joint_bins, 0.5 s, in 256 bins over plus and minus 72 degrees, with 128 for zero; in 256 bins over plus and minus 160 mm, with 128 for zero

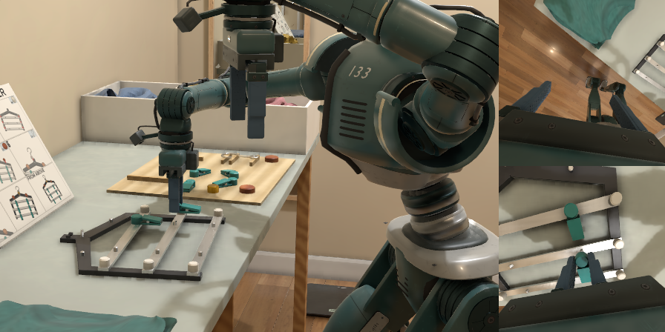R joints 69 57 -75 117 78 -93 76, 401 -231 61, 0 0 -100, -30 -95 0, 23. L joints 145 63 -115 104 -61 109 -140, 371 330 346, 0 0 -100, 0 -100 0, 110. Torso joints 346. Base. Camera 585 1377 556, -20 -95 -25, -98 20 2

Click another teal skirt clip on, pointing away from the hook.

125 127 126 126 124 131 126 31 128 128 128 128 128 128 128 255 128 128 128 128
